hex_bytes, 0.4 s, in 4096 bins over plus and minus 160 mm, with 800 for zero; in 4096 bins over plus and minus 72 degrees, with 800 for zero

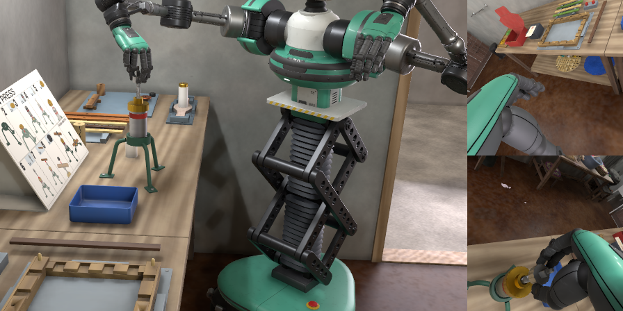R -240 372 1559, -1 100 0, 71 1 -70, 23, tips 14 24 124, 24 63 125, 6 60 125, -10 41 61, -21 40 55. L 323 274 1325, 0 100 0, 65 0 76, 96, tips 15 12 123, 21 -106 124, 4 -106 125, -13 -107 122, -28 -104 102. Base. Camera 1472, 2 35 94, 100 -5 0

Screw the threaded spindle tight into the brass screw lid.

7F67F98037FB805CC1EA18088118008008008008008008008018057E27F880A7DE800800800800800800000800800800800800800800800800800800800800800800800800800
